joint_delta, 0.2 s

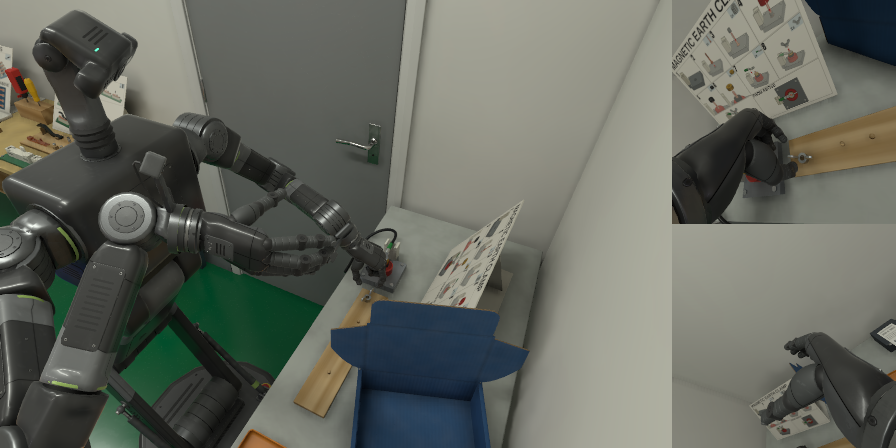R joints 79 36 -47 135 -141 82 -33, 424 -17 565, 40 90 -13, 90 -42 -14, 96, tips 15 -12 123, 21 106 124, 4 106 125, -13 107 122, -28 104 102. L joints 3 44 -16 119 17 -76 46, 409 313 85, 0 0 -100, -97 -25 0, 21, tips 15 -22 125, 15 -71 126, 6 -43 74, -10 -40 66, -22 -39 59. Torso joints 387. Base. Camera 678 -413 962, -34 67 -66, 89 45 0

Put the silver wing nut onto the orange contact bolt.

Rt500500500 L493492494485489519501494t501497500i500505500m500499500r500500500l500500500 B500500500
